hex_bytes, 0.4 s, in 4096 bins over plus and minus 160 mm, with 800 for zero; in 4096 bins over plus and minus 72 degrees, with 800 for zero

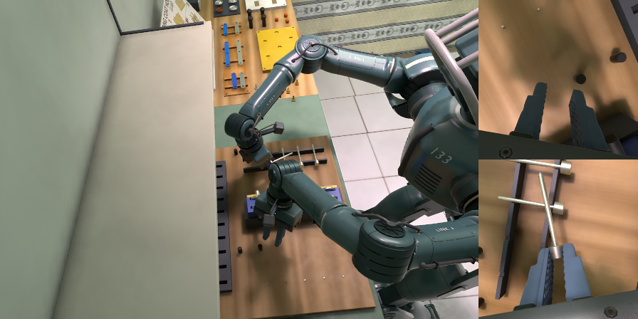R -12 894 715, 30 94 15, 44 0 -90, 13. L -13 903 475, -19 94 -28, -81 0 58, 26. Base. Camera 969, -8 77 63, 99 11 0

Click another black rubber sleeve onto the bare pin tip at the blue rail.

82680879C696802BE0FFF83285F80F98C7F93C4C43800800800
